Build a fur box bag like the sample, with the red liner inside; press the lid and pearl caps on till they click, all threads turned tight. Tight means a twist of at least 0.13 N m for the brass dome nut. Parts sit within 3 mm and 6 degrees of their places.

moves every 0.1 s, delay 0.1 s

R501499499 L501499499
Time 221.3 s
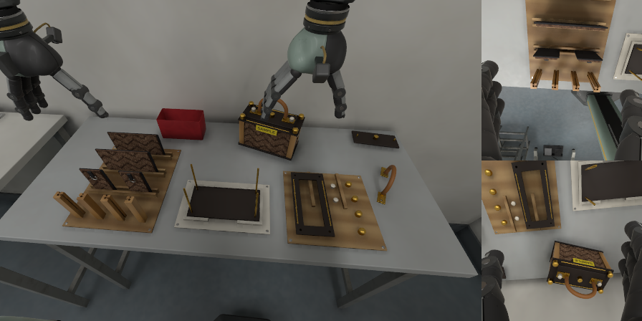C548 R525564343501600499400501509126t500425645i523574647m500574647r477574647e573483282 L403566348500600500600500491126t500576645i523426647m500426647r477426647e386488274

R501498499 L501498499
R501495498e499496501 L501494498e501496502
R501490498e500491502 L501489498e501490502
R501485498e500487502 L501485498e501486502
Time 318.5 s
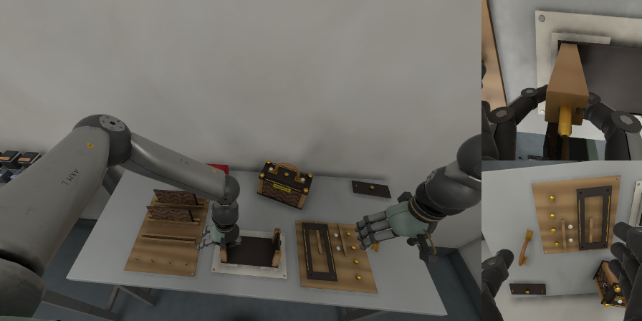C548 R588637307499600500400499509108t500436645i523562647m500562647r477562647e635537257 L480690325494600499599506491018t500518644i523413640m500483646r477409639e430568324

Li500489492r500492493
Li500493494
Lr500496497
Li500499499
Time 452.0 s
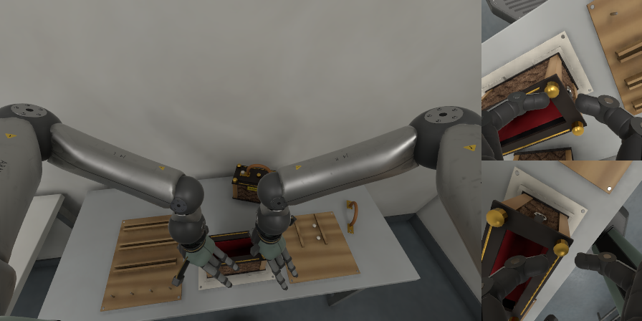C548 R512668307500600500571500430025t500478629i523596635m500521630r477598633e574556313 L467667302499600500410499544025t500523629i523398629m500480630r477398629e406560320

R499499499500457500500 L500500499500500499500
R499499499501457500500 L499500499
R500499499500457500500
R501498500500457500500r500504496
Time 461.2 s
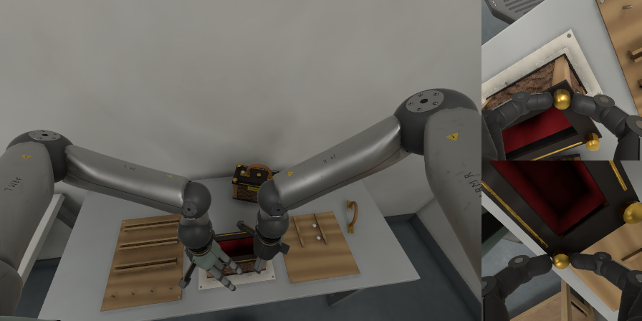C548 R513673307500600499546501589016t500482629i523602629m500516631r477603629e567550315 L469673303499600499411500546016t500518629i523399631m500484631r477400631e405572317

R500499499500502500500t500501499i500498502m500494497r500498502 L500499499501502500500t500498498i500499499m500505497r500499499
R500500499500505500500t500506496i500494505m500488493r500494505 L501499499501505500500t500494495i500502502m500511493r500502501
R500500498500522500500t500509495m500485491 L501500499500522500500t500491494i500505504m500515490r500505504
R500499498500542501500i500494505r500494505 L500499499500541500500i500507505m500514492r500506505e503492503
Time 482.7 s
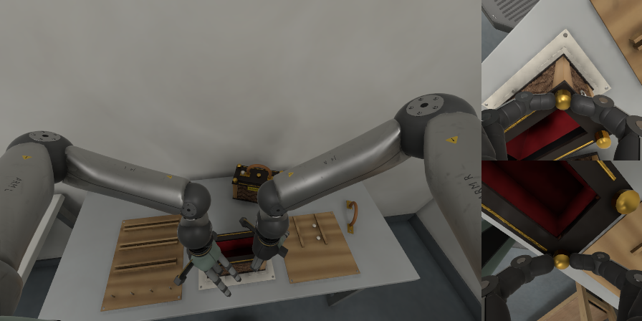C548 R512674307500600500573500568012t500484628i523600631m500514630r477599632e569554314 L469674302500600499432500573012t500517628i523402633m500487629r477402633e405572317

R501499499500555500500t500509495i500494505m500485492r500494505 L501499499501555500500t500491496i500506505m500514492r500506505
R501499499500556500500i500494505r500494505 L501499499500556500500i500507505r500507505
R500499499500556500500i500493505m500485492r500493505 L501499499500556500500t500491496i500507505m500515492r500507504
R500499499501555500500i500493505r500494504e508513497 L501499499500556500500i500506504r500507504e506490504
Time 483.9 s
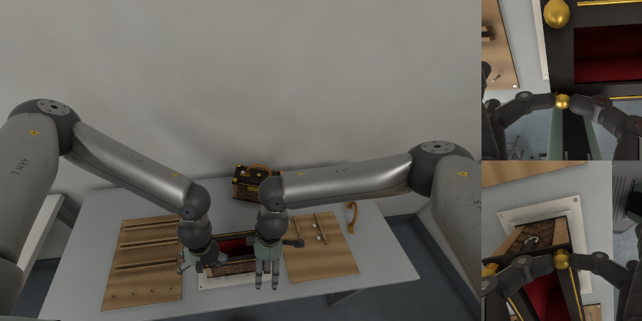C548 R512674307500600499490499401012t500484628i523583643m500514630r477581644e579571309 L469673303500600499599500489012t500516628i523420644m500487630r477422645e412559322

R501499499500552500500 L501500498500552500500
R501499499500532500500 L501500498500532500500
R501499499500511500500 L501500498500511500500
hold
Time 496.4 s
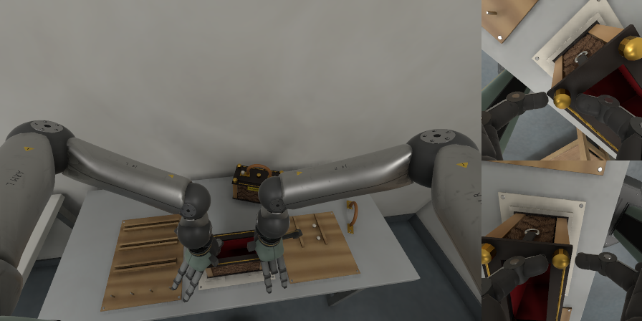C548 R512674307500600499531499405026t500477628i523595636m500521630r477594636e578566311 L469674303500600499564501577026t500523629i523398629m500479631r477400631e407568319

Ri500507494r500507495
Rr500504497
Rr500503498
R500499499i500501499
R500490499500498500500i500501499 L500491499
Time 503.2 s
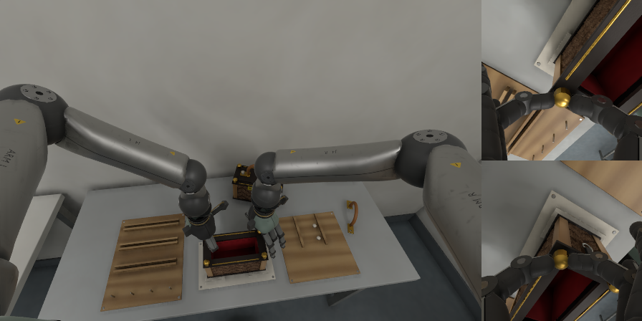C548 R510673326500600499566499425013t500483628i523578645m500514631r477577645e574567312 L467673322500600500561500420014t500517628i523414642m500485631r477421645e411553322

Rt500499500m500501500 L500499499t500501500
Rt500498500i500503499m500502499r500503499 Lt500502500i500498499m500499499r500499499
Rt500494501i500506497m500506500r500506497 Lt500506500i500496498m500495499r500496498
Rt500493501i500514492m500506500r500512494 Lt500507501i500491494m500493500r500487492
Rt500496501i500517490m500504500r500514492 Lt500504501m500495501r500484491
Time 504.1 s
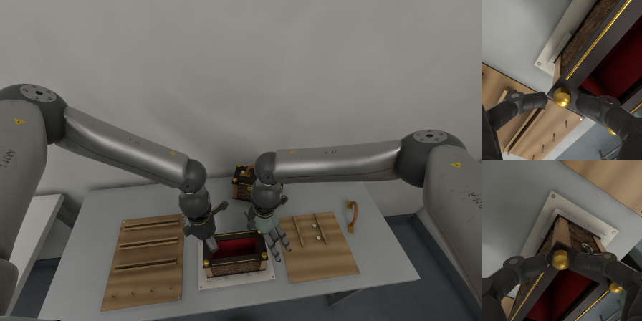C548 R510673326500600499566499425027t500477629i523600632m500521631r477599632e574567312 L466673322500600500561500420027t500523629i523404635m500478631r477402634e410552322

Li500493494r500496497
Ri500501499 Li500492493
hold
Li500498498
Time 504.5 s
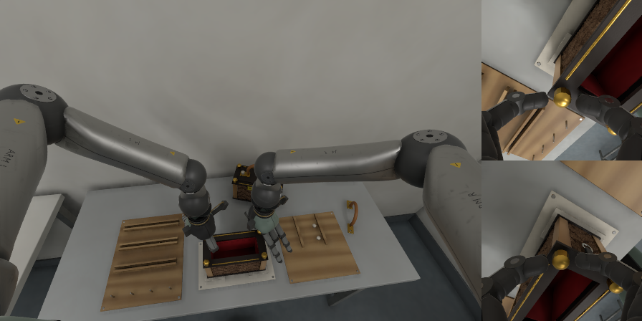C548 R510673326500600499566499425026t500478629i523602630m500521631r477603629e574567312 L466673322500600500561500420026t500523629i523399630m500479631r477399631e410552322

Rt500501500m500498499 L501500499t500499500m500502499
R500500499500499500500t500504498i500497502m500493497r500498502 L502500498500498500500t500497499i500500499m500506498r500500499
R500500499500498500500t500501500i500499500m500498500r500499500 L502499498t500498500i500498498m500501500r500498498
R500500499501498500500t500504499i500497502m500494498r500498502 L502499499500498500500t500498499m500503499r500498498
R500499498501485500500t500499501i500502498m500502502r500502498 L501499499500485500500t500500501i500497498m500498501r500496496
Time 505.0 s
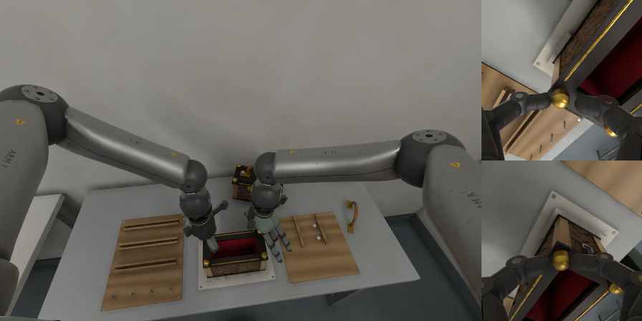C548 R510673326500600499568499426020t500479628i523600631m500517629r477602630e574567312 L467673321500600500562500422022t500522629i523401633m500482630r477401632e411553322

R500499498500465500500t500499501i500501499 L500499499500466500500
R500499499500452500500r500503497 L500499499500453500500i500497497
R500500499500447500500 L500499499500448500500
R500499499500446500500i500500501m500501500r500503497 L500500499500447500500
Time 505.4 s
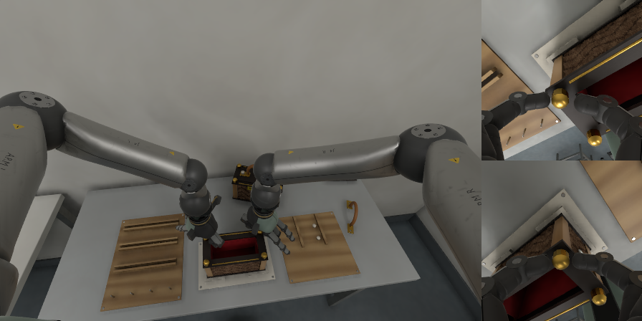C548 R510673326500600499593500463021t500479629i523601630m500518631r477601631e572564313 L467673322500600499589500455023t500522629i523399631m500481631r477401632e408556321

R500499498500446500500 L500500499501447500500e495510497
R500499498500446500500i500501500 L500499499501447500500
R501499499500445500500 L500499499500446500500
R501499499500446500500e488483503 L501500499500447500500
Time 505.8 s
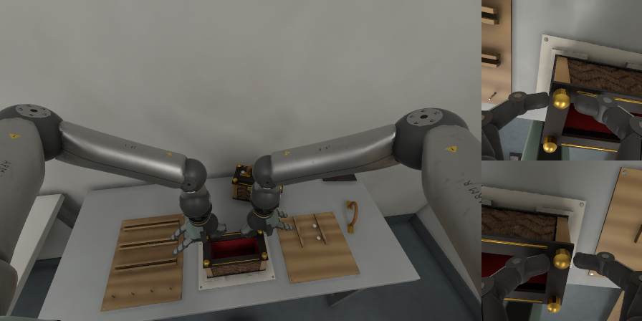C548 R510674326500600500590500543023t500479629i523602630m500519631r477601631e569557314 L467673322500600500594500534023t500522629i523398629m500481631r477401632e405561320

R501499499500446500500i500501499 L501499499500447500500
R501499499500461500500 L500499499500462500500
R501499499500482500500 L500500499500482500500
L501499499
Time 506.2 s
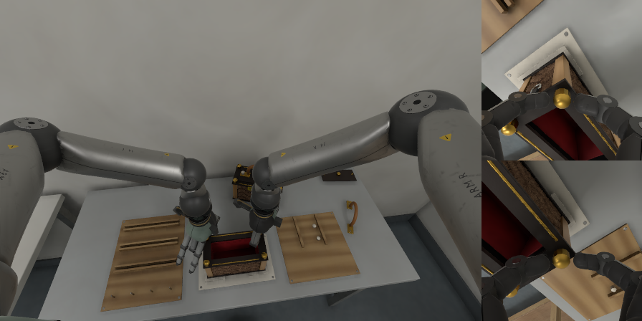C548 R510674326500600500538500593023t500479629i523602630m500519631r477601631e565550315 L467673322500600500548500588023t500522629i523398629m500481631r477401632e403566318

R501500499500500500500
hold
Rm500499500r500502498 Lt500499500m500501500r500496497
Rt500504500m500496500 Lt500495500m500504500
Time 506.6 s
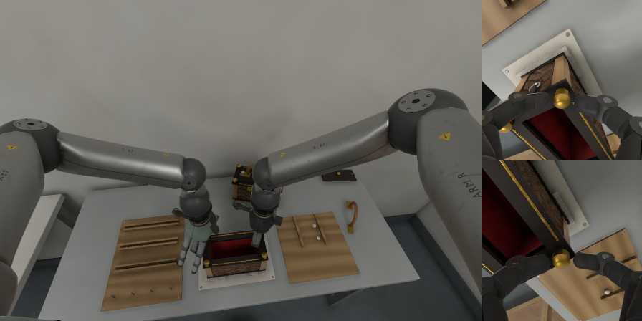C548 R510674326500600500535500594023t500479629i523601630m500519631r477601631e564550315 L467673322500600500545500589023t500522629i523398629m500481631r477401632e403566318

R500499498500501500500t500505500m500495500 Lt500494500m500505500
R500499498500502500500t500505500m500495500 L501499499500501500500m500505500
Rt500504500m500498500 L501499499500502500500t500496500m500505500
R501499499500502500500t500499500 L500499499500502501500t500500498m500504498
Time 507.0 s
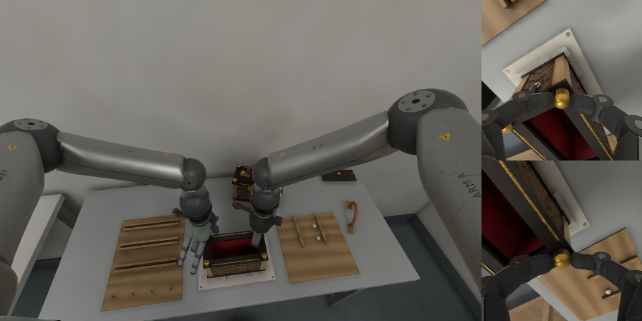C548 R510674326500600500536500593016t500482629i523601630m500516631r477600632e564550315 L467673322500600500546500589015t500517630i523398629m500484631r477398629e403566318

Rt500502498i500499500m500493496r500501499 L500499499500502501500t500496496i500505504m500510494r500504503
R501499499500514500500t500506495i500497503m500487492r500498501 L501500499500514500500t500492494i500506505m500515490r500506505
R500500499500534501500t500509494i500494505m500484490r500495504 L501499499500533500500i500506505m500515491r500506505e504491504
R500500498500547501500t500508495i500494505r500494504 L501498499500546500500t500491496i500506505m500515492r500506505
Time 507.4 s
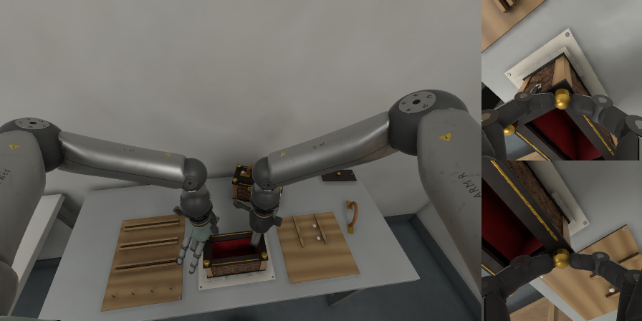C548 R510674326500600499545500589013t500483628i523599633m500514630r477598633e565551315 L467673322500600499555501584013t500517628i523401632m500486630r477401632e404566318

R501499498501553500500t500508496i500493505m500484492r500496503 L501498499500552500500t500491496i500506505r500506505
R500499498500554500500r500498502 L501499499500553500500i500507505r500507505
R500499499500554500500i500496502 L501499499500553500500i500507504m500516491r500507504e508487505
R500499499500554500500r500499500 L501499499500553500500i500506504r500504503
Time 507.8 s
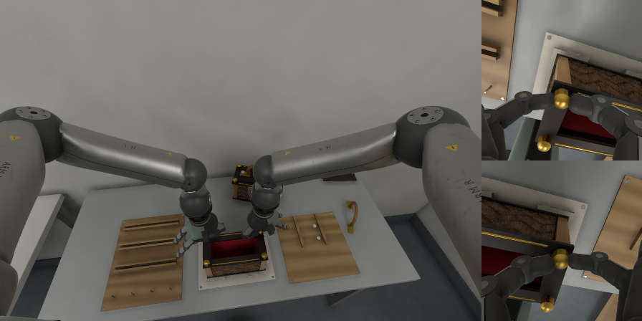C548 R510673326500600499594501534012t500484628i523589640m500514630r477589640e570558314 L467673321499600500597501525012t500516628i523408638m500486630r477408638e406561320

R500499499500554500500e505514497 L501499499500553500500i500507504r500505503
R500500499500554500500r500497502 L501499499500553500500
R501500499500553500500i500504497r500495503 L502499499500552499500r500502501
R501500499500539500500 L501499499500539500500i500503501r500502501
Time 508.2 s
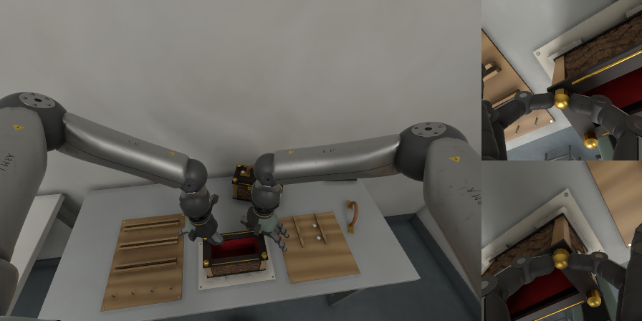C548 R510673326499600499589500454012t500484628i523584643m500513630r477588640e573565312 L467673322499600500585501447012t500516628i523416643m500486630r477415642e409555322

R501500499500519499500 L501499499500519500500
Li500503501r500502501
Li500503501r500502501
Ri500505497m500485492r500498501 Lt500492496
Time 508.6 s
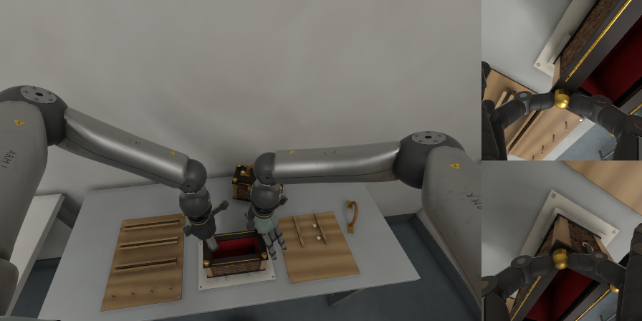C548 R510673326500600499566499425012t500484628i523584643m500513630r477584643e574568312 L467673322500600500561500420012t500516628i523420644m500486630r477417643e410553322

Rt500504498i500502499m500493496r500499500 L501499499500499500500t500496498i500501500m500508496r500501500
R501500499500498500500t500499500i500499500m500499500r500501500 L501499499500498500500t500501500i500498499m500501500r500499500
Ri500498501m500501500r500501499 Lm500499500
R500499499500498500500t500499500 L501499498500498500500t500501500
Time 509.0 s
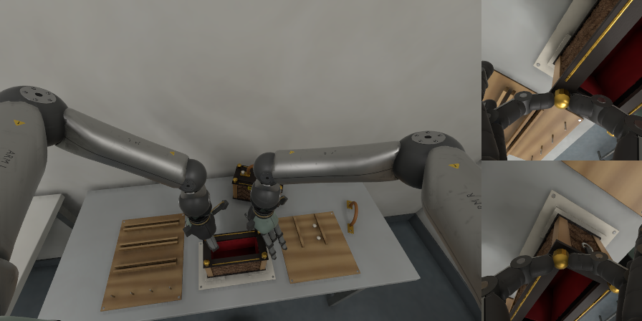C548 R510673326500600499567499426013t500483628i523585643m500514631r477583643e574568312 L467673322500600500562500421013t500516629i523422644m500485631r477417643e410553322

R500499499500485501500t500499500m500501500 L501499498500486500500m500499500
R501500499500465501500t500498500i500503499m500502500r500503498 L501499499500466500500t500502500
R501499499501452500500t500495500i500504498m500505499r500504498 L500500499500452501500t500504500m500497499r500499499e495510498
R500499498501448500500 L500500499500449501500t500503500
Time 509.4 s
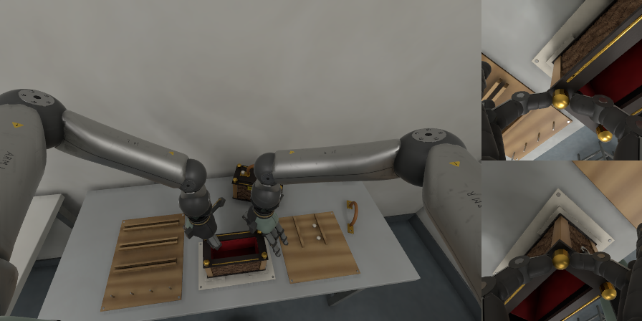C548 R510673326500600499584500446017t500481628i523585643m500516631r477583642e573566312 L467673322500600500580500439017t500517628i523420644m500483631r477416643e409555321

R500499499500447500500i500503498m500503500r500504498 L500499498500448500500r500500499
R500499498499445500500t500500501i500508494r500509494e488481505 L500499498500446500500t500501500i500490495m500499500r500491494
R500499499500446500500i500511492r500512492 L500499499500446500500i500487492r500488492e496510497
R501499499500446500500i500511491r500511492 L500499500500446500500i500487492r500487491
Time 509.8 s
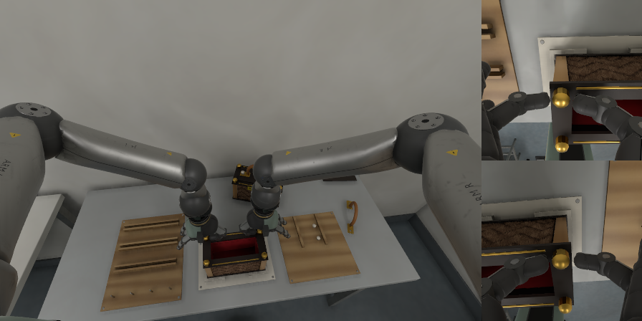C548 R510673326500600499597500523024t500478628i523590640m500520631r477590639e570558314 L467673321500600499599500514022t500520628i523418643m500481630r477414641e406560320

R501499499500445500500i500508493r500508494 L501499499500447501500i500488492r500490492
R501499499500446500500 L501500499500447501500i500492494r500493494
R500499499500461500500i500503498r500502498 L500500499501461500500i500494495r500495496
R500499499500482500500i500505496r500502498 L500499499501482500500i500496496
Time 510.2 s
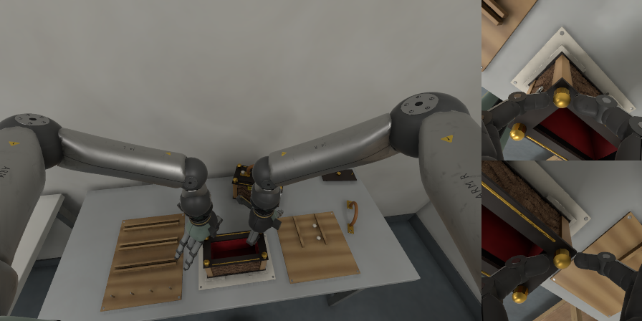C548 R510673326500600500549500587024t500479629i523597634m500520631r477601631e565551315 L467673322500600499558501581022t500520628i523402633m500481630r477400632e404565318

hold
Rr500503497 L501499499
hold
Rt500504500m500496500r500502498 L501499499500501500500t500497500m500503500
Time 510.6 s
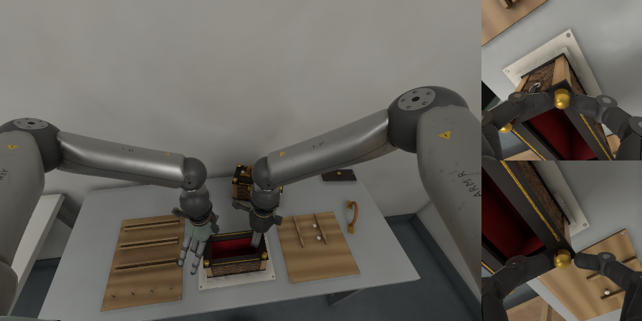C548 R510673326500600500535500594024t500479629i523601630m500520631r477600631e564549315 L467673322500600500545500589022t500520628i523398629m500481630r477397629e403566318

R501500499500501501500t500505500m500495500 Lt500495500m500505500
R501499499500502500500m500495500 L500499498500502500500
R501499498500502500500t500504500m500495500r500503497 Lm500505500
Rt500498500m500499500 L501500499500502500500t500500499m500503499
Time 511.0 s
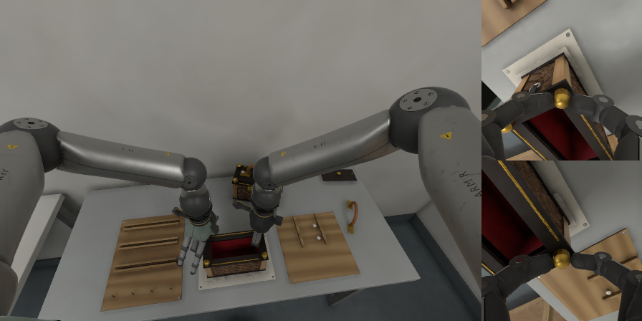C548 R510673326500600499536501593016t500482629i523601630m500516631r477599632e564550315 L467673322500600500546500589015t500517628i523398629m500484630r477397629e403566318

R500499499500502500500t500502498i500499500m500493496r500502498 Lt500497497i500502502m500508495r500503502
R500500499500514500500t500506495i500497503m500487492r500499501 L501500499500514500500t500493496i500504504m500513492r500506505e504494503
R500500498500533500500t500509494i500494505m500484490r500496503 L501499499500533500500t500492496i500506505m500514492r500506505
R501499498501547500500t500508496i500494505m500486492r500494504 L501499499500546500500t500491496i500506505m500514493r500506505
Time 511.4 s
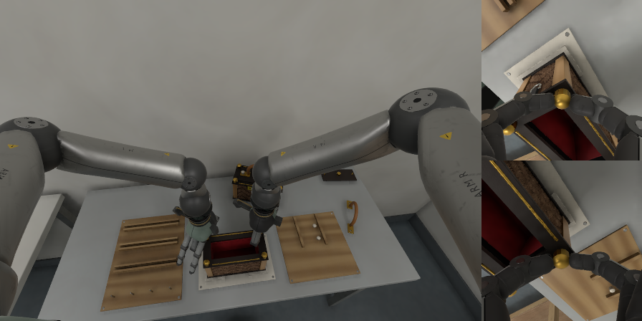C548 R510673326500600499545501589013t500483628i523599633m500514630r477598633e565550315 L467673321500600499555501584013t500516627i523399630m500486629r477401632e404565318

R501499498501552500500t500508497i500493505m500485492r500494505 L501499499500551500500i500506505r500506505
R500499498500555500500r500493504 L501499499500554500500i500507505r500507505
R500499499500554500500t500508496i500496503r500493504 L501499499500553500500i500507505m500515492r500506504
R500499499500555500500r500493504 L501499499500553500500i500507504e510487505
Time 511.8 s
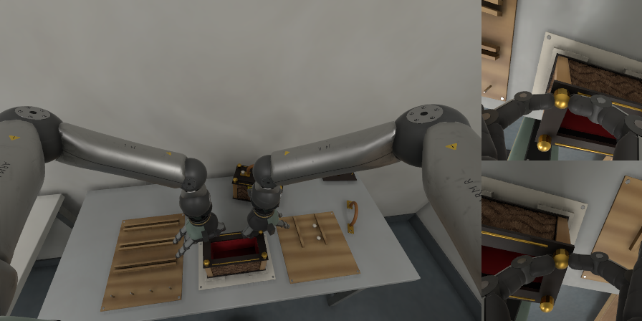C548 R510673326500600499594500534012t500484628i523589640m500514630r477591638e570557314 L467673322500600499597500525012t500515628i523407637m500486630r477408638e406561320

R501500499501555500500r500493504 L501500499500553500500i500507504r500504502
R501500499501554500500m500484491r500493504 L501500499500553500500i500507504r500504502
R501500499500554500500 L501499499500553500500i500507504r500505502
R501500499500540500500 L501499499500540500500i500506503r500505503
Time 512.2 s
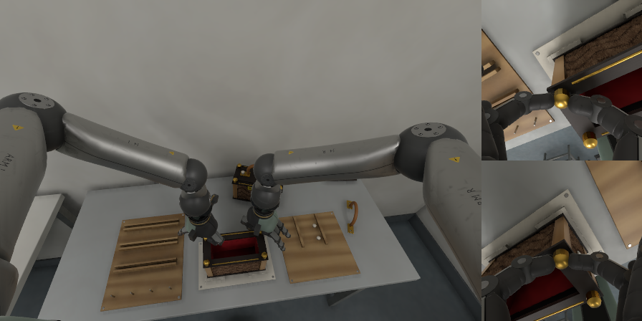C548 R510673326500600500589500454012t500484628i523589640m500514630r477582643e573565312 L467673322500600500585500447012t500515628i523415642m500486630r477414641e409555322

R501500499500518500500 L501500499500518500500r500505503
hold
Li500502501r500502501
Rm500485492r500499500 Lt500493496
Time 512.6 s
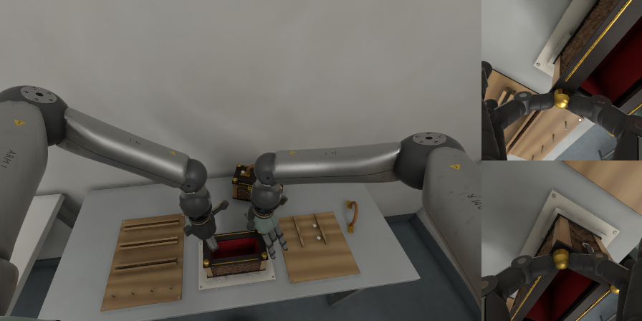C548 R510673326500600499567500425012t500484628i523589640m500514630r477580645e575568311 L467673322500600500561500421012t500515628i523421645m500486630r477420645e410553322

Rt500504498m500493496 Lt500497499i500501500m500507497
R501500499500499500500t500499500m500499500r500501500 L501499499500499500500t500501500i500499499m500501500r500499500
R501500499500498500500m500501500r500501500 L501499499500498500500m500499500
R501499499500498500500t500499500 Lt500501500
R501499499500486500500t500499500m500501500 L501500498501486500500
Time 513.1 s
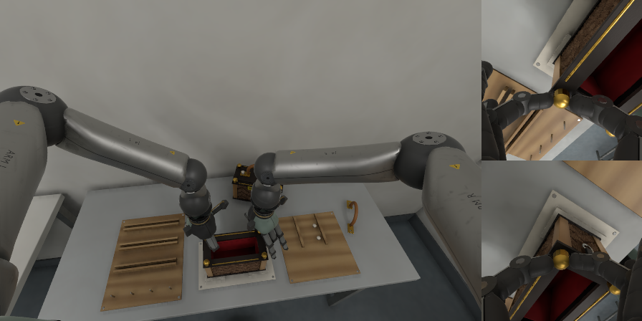C548 R510673326500600499568500427015t500483628i523589640m500515631r477580645e574568312 L467673322500600499562500422015t500517628i523421644m500484630r477419645e410553322

R500500499500466500500t500498500 L501500498501466500500t500502500m500499500
R500499499500451500500t500496500m500503499e492484505 L500500499500452500500t500504500m500497500e496510497
R500499498500447500500t500496500 L500499499500448500500t500503500m500497499
R500499499500447500500m500502500 L500499498500447500500i500497499m500498499r500498498
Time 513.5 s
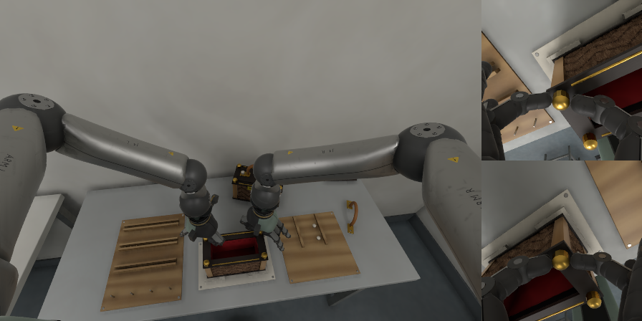C548 R510674326500600499599500483020t500480628i523589640m500517630r477580645e572562313 L467673322500600500597500474020t500519628i523421644m500481630r477419645e408557321

R500499498500446500500t500499501i500507495m500502501r500511494 L500499499500447500500t500501501i500487493m500499500r500492495
R500499499500445500500t500500501i500509493r500516490 L500499499500447500500t500501501i500484490r500483489
R501499499500446500500i500508494r500515490 L500499499500447500500t500501501i500485490r500484489e497510497
R501499499500445501500i500507494r500512491 L501500499500446501500i500490493
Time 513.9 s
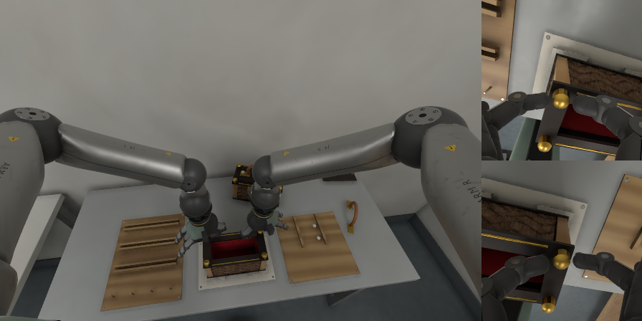C548 R510674326500600500586500552023t500478628i523594636m500519631r477591638e569557314 L467673321500600500590500543022t500520628i523408637m500480630r477407637e405562319

R501499499500446501500i500507494r500508493 L501500499500447500500i500493495r500496496
R501499499500460500500i500504497r500505495 L500499499500460500500i500495496r500492493
R500499498500483500500i500504496 L500499499500483500500
R501499498500496500500i500503497r500502498 Lr500493494
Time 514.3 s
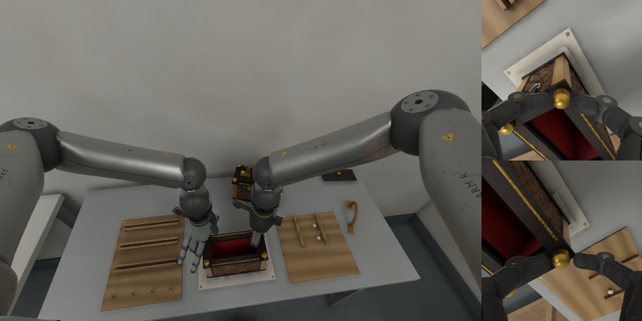C548 R510673326500600500536500593023t500479629i523600632m500519631r477598633e565551315 L467673322500600499546501589023t500521629i523398630m500480630r477401633e403566318

R501499499r500502498 L501499499500500500500r500497497
Rm500499500r500505496 Lr500499499
Rt500504500i500501499m500496500 Lt500496500m500503500
R500499499500501500500t500505500m500495500 L500500499500501500500t500495500m500504500
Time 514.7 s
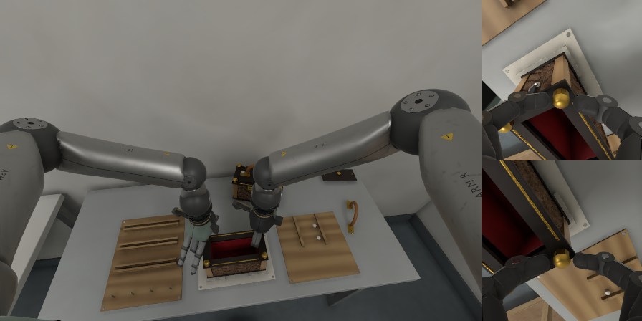C548 R510673326500600500535501594022t500479629i523602630m500519631r477599633e565550315 L467673322500600499545501589023t500521629i523398629m500481630r477397629e403566318

R500499499500502500500m500495500 L500500499500502500500m500504500
R501500499500502500500t500504500m500498500 Lt500497500m500504500
R501500499500502500500t500499500m500499499 L501499499500502501500t500500501m500499500
Rt500502498i500498502m500492496r500499500 Lt500498498i500502501m500506497r500502502
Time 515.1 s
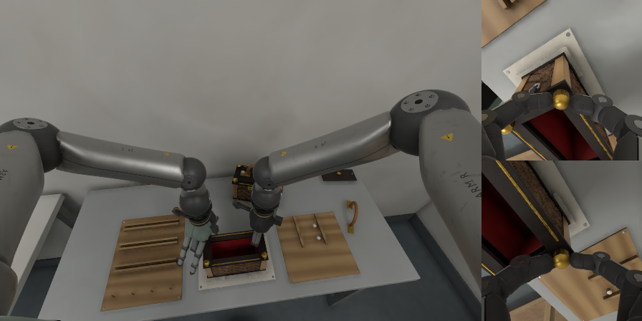C548 R510673326500600499538501593015t500483629i523602629m500516631r477602630e565551315 L467673322500600499547501588016t500517629i523398629m500484631r477397629e404566318

R501500499500514500500t500506496i500495505m500487492r500497503 L501499499501514500500t500495496i500505504m500512494r500505505
R501499498500534500500t500509495i500494505m500484491r500494505e505508499 L501499499501533499500t500492494i500506505m500516491r500506505e504491503
R500499498500547500500i500494505r500494505 L501499499500546500500i500506505m500514492r500507505
R500499498501551500500t500509496i500494505m500484492r500493505 L501499499500551500500t500491495i500506505m500515492r500506505
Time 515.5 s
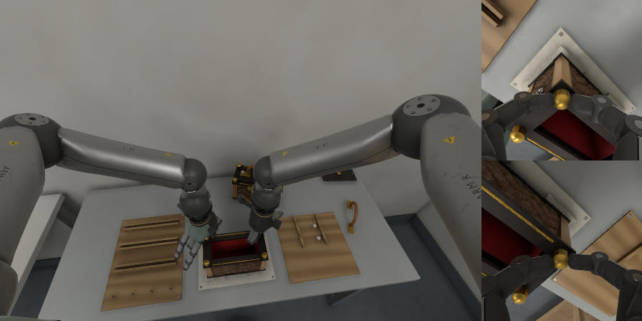C548 R510674326500600499566501575012t500484628i523597634m500513630r477597634e567552315 L467673321500600500574500568012t500516628i523403633m500486629r477402633e404564318

R500499499501554500500i500493505r500494504 L501498499500553500500t500491496i500507505r500507505
R500499499500555500500i500493505r500496503 L501498499500553500500i500507504r500507504
R500500499500554500500i500495504r500495503 L501499499500553500500i500507504r500506504
R500500499500555500500i500495503m500484491 L501499499500554500500i500507504r500507504e509486505
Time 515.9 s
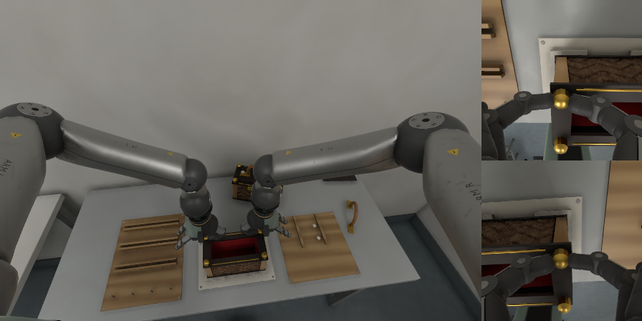C548 R510673326500600499600500503012t500484628i523590639m500513631r477590639e571560314 L467673322500600500600500494012t500515628i523411639m500485630r477411639e406560320

R500500499500553500500i500498501r500498501 L501499499500553500500i500507504r500507504
R500500499500554500500r500497501 L501499499500554500500i500507504
R501500500501539500500 L501499499500539500500i500506503r500504502
R501500500501518500500i500505497r500496502 L501499499500518500500r500504502
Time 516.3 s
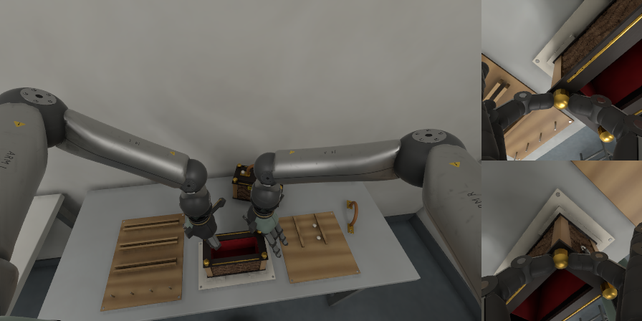C548 R510673326500600499573500432012t500484628i523583643m500513631r477585642e574567312 L467673322500600500567500426012t500515628i523419644m500485630r477418643e410554322

R501500499500505500500r500495502
hold
Rm500485491r500496502 Lt500492496m500515492
R501500500500499500500t500504498i500499500m500492496r500501500 L501499499500499500500t500496498m500508496
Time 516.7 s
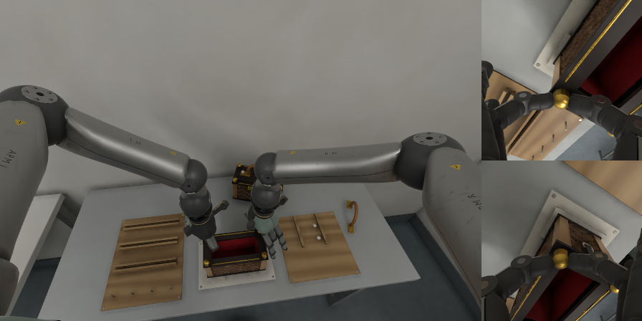C548 R510673326500600499566500425012t500484628i523588641m500513631r477579644e575568311 L467673322500600500561500421012t500515628i523422645m500485630r477421645e411553322

Rt500499500i500498501m500499500r500503499 Lt500501500m500501500r500499500
R501500499500498500500m500501500 L501499499500498500500m500499500
Rt500499500
R501499499500485500500t500499500 L501499499500486500500t500501500m500499500
